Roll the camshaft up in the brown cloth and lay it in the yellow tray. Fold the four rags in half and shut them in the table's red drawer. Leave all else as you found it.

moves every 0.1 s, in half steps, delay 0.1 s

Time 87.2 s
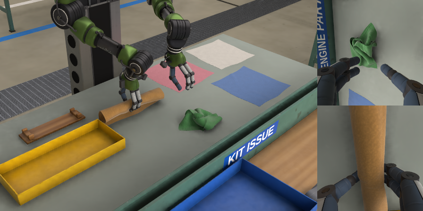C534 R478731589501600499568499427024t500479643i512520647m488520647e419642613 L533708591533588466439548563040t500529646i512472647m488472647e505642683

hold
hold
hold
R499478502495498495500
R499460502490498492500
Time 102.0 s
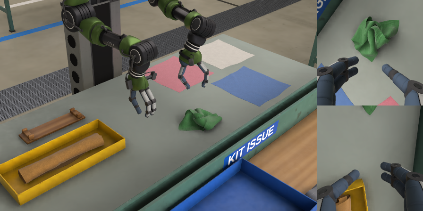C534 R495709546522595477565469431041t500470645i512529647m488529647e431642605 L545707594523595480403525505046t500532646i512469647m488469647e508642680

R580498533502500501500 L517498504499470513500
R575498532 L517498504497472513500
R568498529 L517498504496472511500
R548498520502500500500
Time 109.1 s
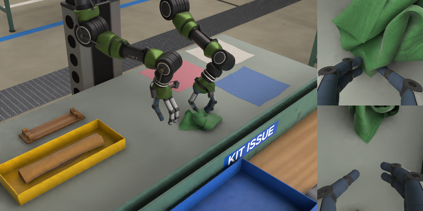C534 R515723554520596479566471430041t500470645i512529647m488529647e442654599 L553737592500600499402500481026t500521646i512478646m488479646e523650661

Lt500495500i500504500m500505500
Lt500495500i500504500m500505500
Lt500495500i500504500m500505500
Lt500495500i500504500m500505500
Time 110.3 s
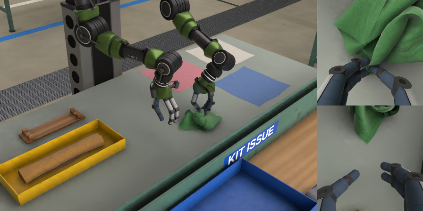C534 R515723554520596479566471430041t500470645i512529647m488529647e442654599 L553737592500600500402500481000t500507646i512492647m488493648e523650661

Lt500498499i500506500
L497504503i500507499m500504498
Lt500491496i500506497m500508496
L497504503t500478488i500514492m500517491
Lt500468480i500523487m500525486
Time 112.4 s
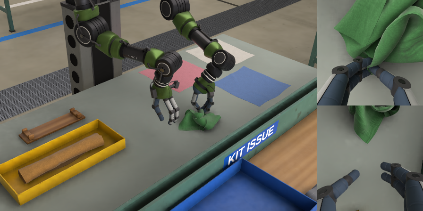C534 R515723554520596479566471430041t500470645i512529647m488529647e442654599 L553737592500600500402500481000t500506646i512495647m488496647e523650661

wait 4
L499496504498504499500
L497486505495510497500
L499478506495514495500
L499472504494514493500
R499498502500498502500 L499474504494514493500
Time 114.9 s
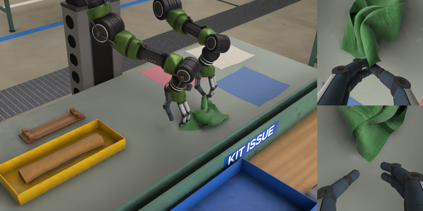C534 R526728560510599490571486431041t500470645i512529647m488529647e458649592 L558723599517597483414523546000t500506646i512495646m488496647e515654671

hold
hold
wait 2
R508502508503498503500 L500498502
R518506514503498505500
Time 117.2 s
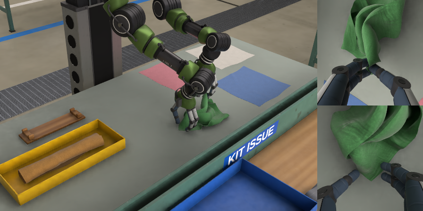C534 R532736564500600500572500431041t500470645i512529647m488529647e478636584 L559722600517597483414523546000t500506646i512495646m488496647e515654672

hold
R498500500
R496502501
R496504501
R496506501
hold
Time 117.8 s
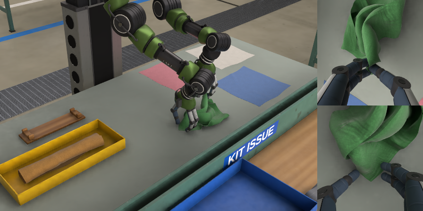C534 R533737564500600500572500431041t500470645i512528647m488529647e478636584 L559722600517597483414523546000t500506646i512495646m488496647e515654672

R497504503
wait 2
R495504503500500502500i500502501
Ri500503501
hold
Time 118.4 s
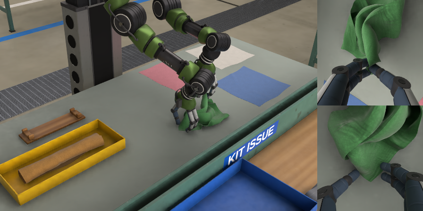C534 R533737564500600500572500431041t500470645i512528646m488528646e479635584 L559722600517597483414523546000t500506646i512495646m488496647e515654672

hold
Rt500503500i500498501m500497500
R495502503t500504500i500497501m500496500
Ri500496500m500495500
Rt500504500i500496500m500496500
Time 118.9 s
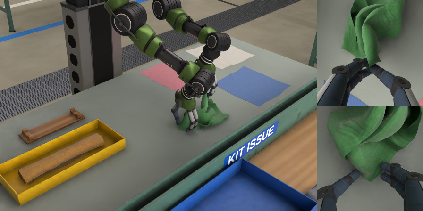C534 R533737564500600500572500431037t500472645i512526646m488527646e479635584 L559723600517597483414523546000t500506646i512495646m488496647e515654672

Rt500504500i500496500m500496500
Ri500497501m500496501
R494500501t500504500i500497501m500496500
Rt500504500i500497501m500495500
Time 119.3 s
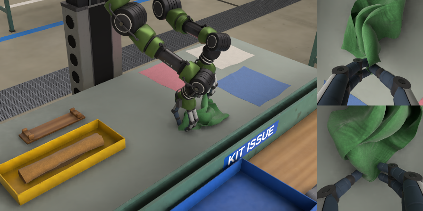C534 R533737564500600500572500431029t500477645i512522646m488523646e479635584 L559722600517597483414523546000t500506646i512495646m488496647e515654672

R495502503t500504501i500496501m500495500
Rt500504500i500496500m500495500
Rt500504500i500496500m500495500
Rt500505500i500496500m500495500
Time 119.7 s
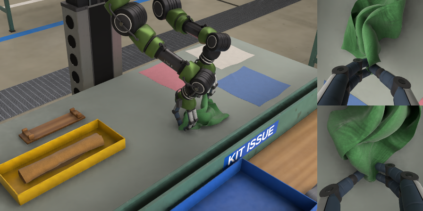C534 R533737564500600500572500431019t500481646i512517646m488517647e479635584 L559722600517597483414523546000t500506646i512495646m488496647e515654672

Rt500505500i500496501m500495500
R496502501t500505500i500497501m500495500
Rt500505500i500496500m500495500
Rt500505500i500496500m500495500
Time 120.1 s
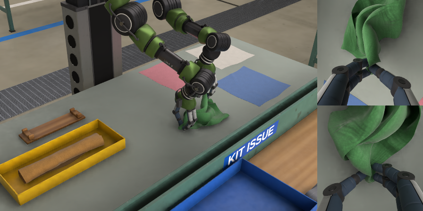C534 R533737564500600500572500431008t500486645i512512646m488512647e479635584 L559722600517597483414523546000t500506646i512495646m488496647e515654672

Rt500505500i500496500m500495500
Rt500505500i500496501m500495500
Rt500505500i500496501m500495500
Rt500505500i500496500m500495500
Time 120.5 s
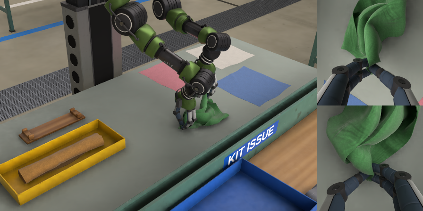C534 R533737564499600500572501431000t500491645i512508646m488506647e479635583 L559722600517597483414523546000t500506646i512495646m488496647e515654672

Rt500506500i500495500m500494500
Rt500501499i500494500m500494499
R496502501t500514493i500490495m500488494
Rt500527484i500480489m500478488
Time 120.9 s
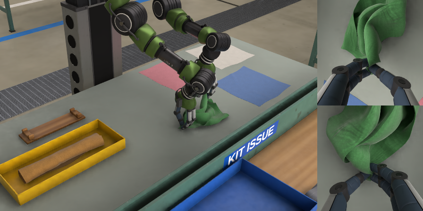C534 R533736564499600500572501431000t500492647i512505648m488505648e479635583 L559722600517597483414523546000t500506646i512495646m488496647e515654672

Rt500536476i500474484m500472483
hold
Rt500534477i500475485
hold
R497502503
hold
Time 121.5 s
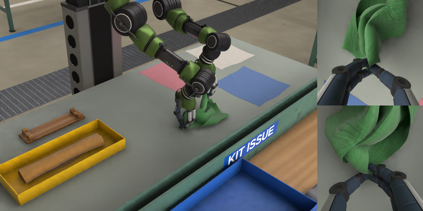C534 R533737564499600500572500431000t500493646i512503646m488504648e479635584 L559722600517597483414523546000t500506646i512495646m488496647e515654672

hold
R495504503
hold
R495502503
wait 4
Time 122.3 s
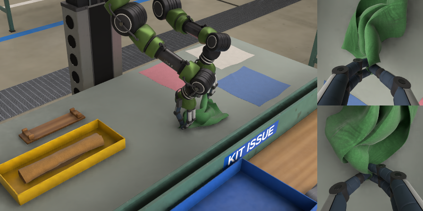C534 R533737564500600500572500431000t500493646i512503646m488504648e479635584 L559722600517597483414523546000t500506646i512495646m488496647e515654672

hold
hold
hold
R497504503
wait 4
R492492500494500493500 L498496500497504497500
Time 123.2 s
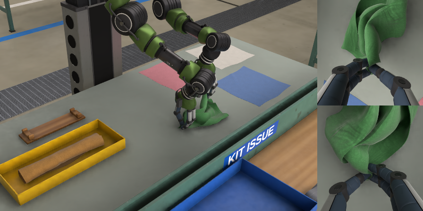C534 R533737564499600500572500431000t500493646i512503646m488504647e480635583 L559722600517597483414523546000t500506646i512495646m488496647e515654672

R487478497489500488500 L498494500497508495500
R480464494484500483500 L498490499496510491500
R478454493483500479500 L496486499496510491500
R478452493483500479500 L495484497495510489500
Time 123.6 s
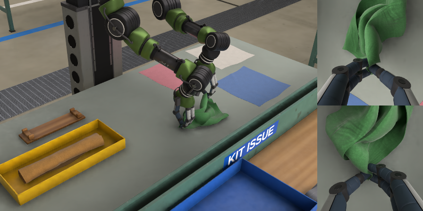C534 R532734563504600495572494431000t500493646i512503646m488504648e470642588 L559722600519596481416526549000t500506646i512495646m488496647e514654673

R479452490483500479500 L497484497496510491500
R479452489481500482500 L499482494493510489500
R479450489481500482500 L499478494493510487500
R477448489484500483500 L496472491492510485500
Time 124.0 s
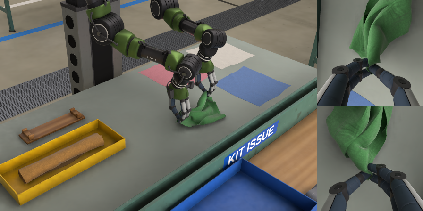C534 R529726562516598486571479433000t500493646i512503646m488504648e456650594 L559719599523595478421532552000t500506646i512495646m488496647e512655675

R477446489484500483500 L493468489492510485500
R475446489484500483500 L491462490492512485500
R477446489484502483500 L491460488492512485500
R476444487484502483500 L491456488492512483500
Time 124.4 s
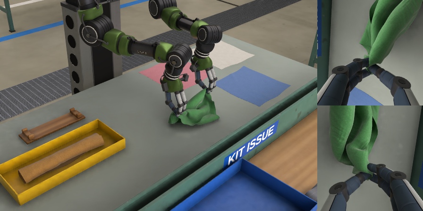C534 R525718559525594477568466435000t500493646i512502646m488504648e446653599 L558714597529591472427540555000t500506646i512495646m488496647e510655677

R478444487484500483500 L492456485492510483500
R479444489484500483500 L493454487494510485500
R481446490484500483500 L493454487492510485500
R483446490484500485500 L493454489492508485500
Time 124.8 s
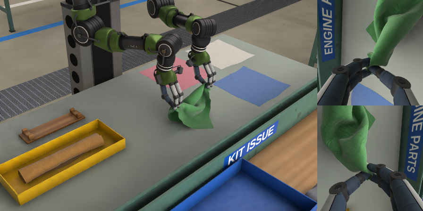C534 R522708557534589468564454439000t500493646i512502646m488504648e437655603 L557707595535587466435549558000t500506646i512495646m488496647e508655680

R486446491487500487500 L493454489490504486500
R488446491487500487500 L494454491489502486500
R488446491487500487500 L494454491489500488500
R488448491487500489500 L494452491487500489500
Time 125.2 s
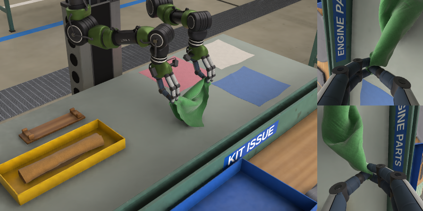C534 R520699555541583461560444443000t500493646i512502646m488504648e432656606 L557700593541582461441557557000t500506646i512495646m488496647e507656681

R488448493489500488500 L496450491489500488500
R490448492489500488500 L496450491489500488500
R490448492489500488500 L496450491489500488500
R490446492487500487500 L494450491487500489500
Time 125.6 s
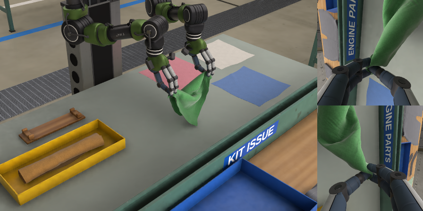C534 R518691553546577456556436447000t500493646i512502646m488504648e428656608 L556692591546577456445564554000t500506646i512495646m488496647e505656683

R490448492487500487500 L494448493487500487500
R490448492489500488500 L496446493487500487500
R494448491489500488500 L496444491489500486500
R494448493489500488500 L496444491489500488500
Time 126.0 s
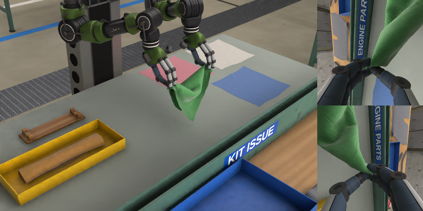C534 R517682552552570451551429452000t500493646i512502646m488504648e424656610 L555683589551570450450571549000t500506646i512495646m488496647e505656685

R494448493487500487500 L496444493489500488500
R496448493487500487500 L496442493487500489500
R497450495489500488500 L496442493489500488500
R497462497492500492500 L497456495491500490500
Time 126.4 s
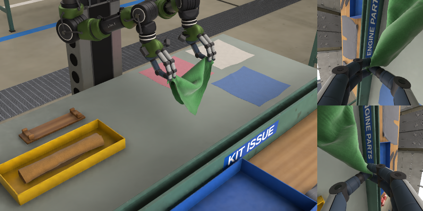C534 R516674550556563446546422457000t500493646i512502646m488504648e422656611 L555674588556563446455578544000t500506646i512495646m488496647e504656686

hold
hold
hold
hold
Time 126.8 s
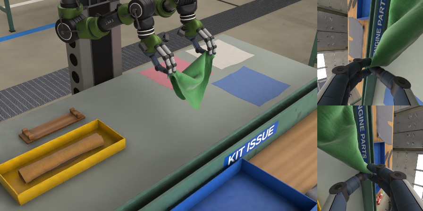C534 R516669549558559444543419459000t500493646i512502646m488504648e422656611 L555668587559559444458581541000t500506646i512495646m488496647e504656685

hold
hold
hold
L497498505
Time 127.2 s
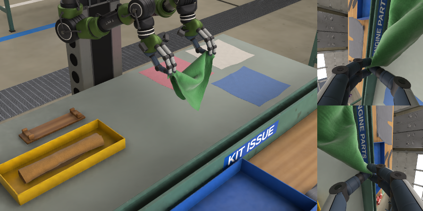C534 R516669549558559444543419459000t500493646i512502646m488504648e421656611 L555668587559559444458581541000t500506646i512495646m488496647e504656686

hold
hold
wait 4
R498498500 L501500504
R493498497 L504500507
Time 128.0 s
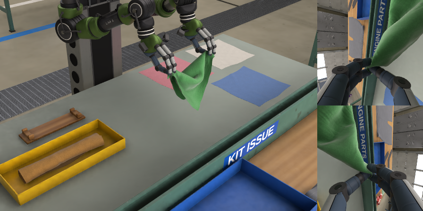C534 R516669549558559444543419459000t500493646i512502646m488504648e421656611 L555668587559559444458581541000t500506646i512495646m488496647e504656686

R490498494 L507500511
R488500491 L509498512
R488500491 L509498512
R488498491 L509498512
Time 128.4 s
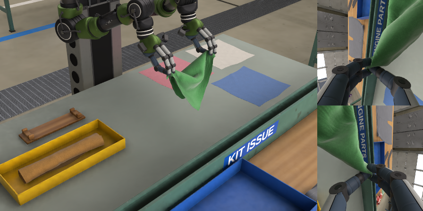C534 R515669548558559444543419459000t500493646i512502646m488504648e421656612 L556668588558559444458581541000t500506646i512495646m488496647e504656687

R489498490 L509500512
R489498490 L509500512
R489500490 L509498512
R488500491 L509498512
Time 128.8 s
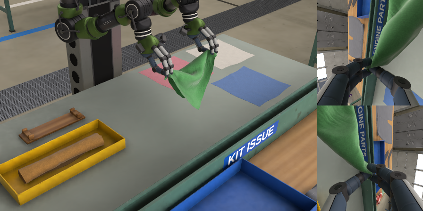C534 R514669547559559444543419459000t500493646i512502646m488504648e421656612 L557668590558559444458581541000t500506646i512495646m488496647e504656688

R488498491 L509498512
R488498491 L509498512
R488498491 L509498512
R488498491 L510498514
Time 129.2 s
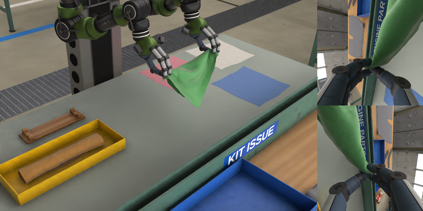C534 R512669545559559444543419459000t500493646i512502646m488504648e421656612 L559668591558559444458581541000t500506646i512495646m488496647e503656688

R488498491 L510500514
R488498491 L509500512
R488498491 L509500512
R489498490 L509498512
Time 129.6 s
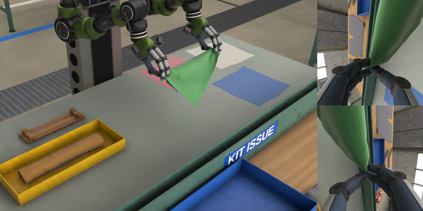C534 R510669543558559444543419459000t500493646i512502646m488504648e420656613 L561668594558559444458581541000t500506646i512495646m488496647e503656689

R490500492 L509498512
R490500492 L509498512
R490500494 L507498511
R493498496
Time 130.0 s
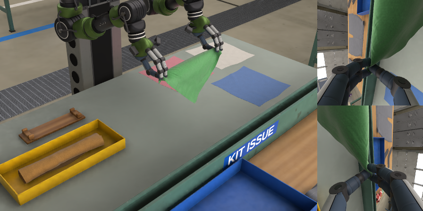C534 R508669541559559444543419459000t500493646i512502646m488504648e420656613 L563668595558559444458581541000t500506646i512495646m488496647e502656690

hold
hold
hold
hold
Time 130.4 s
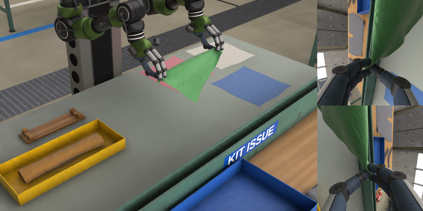C534 R508669540559559444543419459000t500493646i512502646m488504648e420656613 L563668596558559444458581541000t500506646i512495646m488496647e502656690

hold
hold
hold
hold
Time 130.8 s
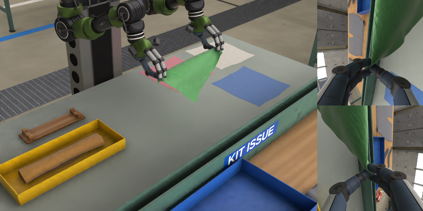C534 R508669540558559444543419459000t500493646i512502646m488504648e420656613 L563668596559559444458581541000t500506646i512495646m488496647e502656690

B497499500
B488497500
B473495500
R491496506 B459492499
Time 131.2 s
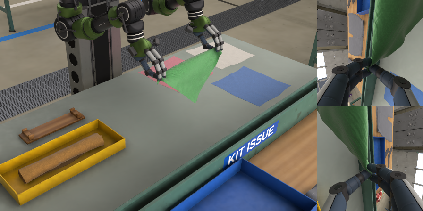C534 R507669541558559444543420459000t500493646i512502646m488504648e419656614 L563669596558559444458581541000t500506646i512495646m488496647e500656691

B448489499
L488494509 B442488499
B441488499
B445489499
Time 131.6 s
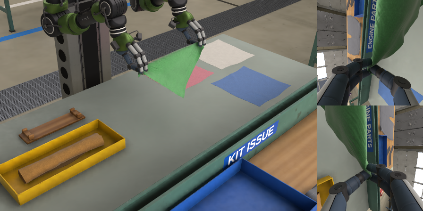C534 R492669551558559444543419459000t500493646i512502646m488504648e401655626 L548668606558559444458581541000t500506646i512495646m488496647e483656703

B453490500
B464492500
B478495500
hold
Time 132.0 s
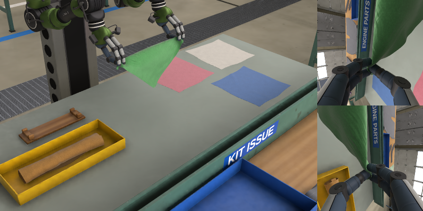C534 R470668564558559444542419459000t500493646i512502646m488504648e384656637 L526668620559558444459581541000t500506646i512495646m488496647e466656714

hold
hold
hold
hold
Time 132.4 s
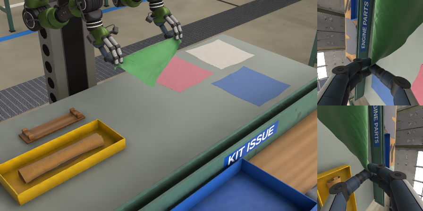C534 R469669565558559444543419459000t500493646i512502646m488504648e382656638 L526668620558559444458581541000t500506646i512495646m488496647e464656715

hold
hold
hold
hold
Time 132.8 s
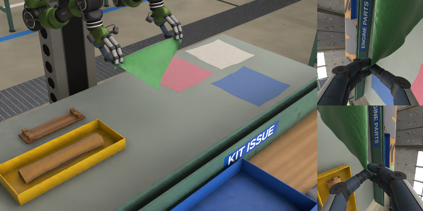C534 R469669565558559444543419459000t500493646i512502646m488504648e382655638 L525668621558558444458581541000t500506646i512495646m488496647e464656715

hold
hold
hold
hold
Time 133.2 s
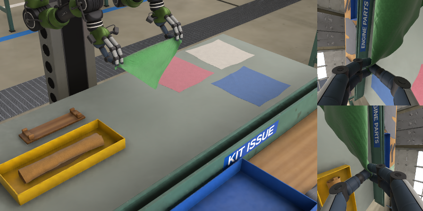C534 R469669565558559444543419459000t500493646i512502646m488504648e382656638 L525668620558559444458581541000t500506646i512495646m488496647e464656715

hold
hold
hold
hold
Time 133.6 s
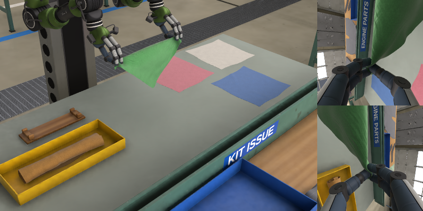C534 R469669565558559444543419459000t500493646i512502646m488504648e382656638 L525668620558559444458581541000t500506646i512495646m488496647e464656715

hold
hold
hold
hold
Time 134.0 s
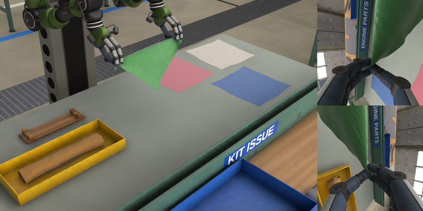C534 R469669565558559444543419459000t500493646i512502646m488504648e382656638 L525668620558559444458581541000t500506646i512495646m488496647e464656715

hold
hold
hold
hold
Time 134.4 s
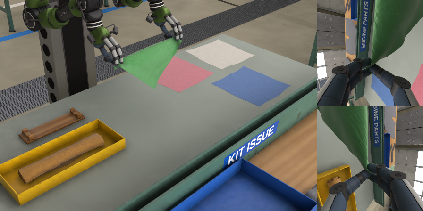C534 R469669565558559444543419459000t500493646i512502646m488504648e382656638 L525668620558559444458581541000t500506646i512495646m488496647e464656715

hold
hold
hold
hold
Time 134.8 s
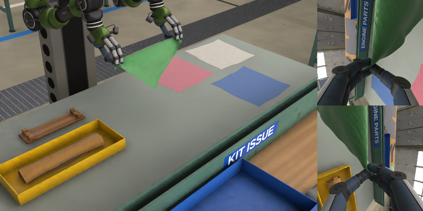C534 R469669565558559444543419459000t500493646i512502646m488504648e382656638 L525668620558559444458581541000t500506646i512495646m488496647e464656715

R476502479500510500500 L497504460500510500500
R455506459502520501500 L493510419502520501500
R439510445502528501500 L490514389502528501500
R437514445504532501500 L489516383504530501500
